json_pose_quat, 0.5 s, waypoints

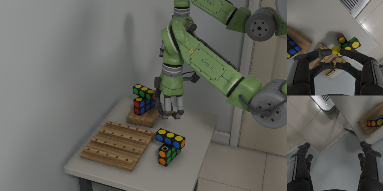R 460 -260 966, 0 0 -100, 65 76 0, 126, tips 18 -74 147, 18 74 147, -18 74 147, -18 -74 147. L 404 106 915, 8 4 -100, -60 80 -2, 16, tips 18 17 131, 18 -15 130, -18 -9 128, -18 9 128. Base. Camera 156 949 1518, 31 -80 -52, -94 -35 -2
{"right": {"position": [0.460, -0.260, 0.966], "rotation": [0.001, 0.349, 0.937, 0.001], "gripper": 0.126, "thumb": [0.018, -0.074, 0.147], "index": [0.018, 0.074, 0.147], "middle": [-0.018, 0.074, 0.147], "ring": [-0.018, -0.074, 0.147]}, "left": {"position": [0.404, 0.106, 0.915], "rotation": [0.045, -0.315, 0.948, 0.004], "gripper": 0.016, "thumb": [0.018, 0.017, 0.131], "index": [0.018, -0.015, 0.130], "middle": [-0.018, -0.009, 0.128], "ring": [-0.018, 0.009, 0.128]}, "base": [0.000, 0.000, 0.000]}

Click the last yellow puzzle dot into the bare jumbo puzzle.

{"right": {"rotation": [0.001, 0.349, 0.937, 0.000]}, "left": {"position": [0.396, 0.189, 0.869], "rotation": [0.034, -0.604, 0.796, 0.027], "gripper": 0.002, "thumb": [0.018, 0.013, 0.128], "index": [0.018, -0.009, 0.128]}}
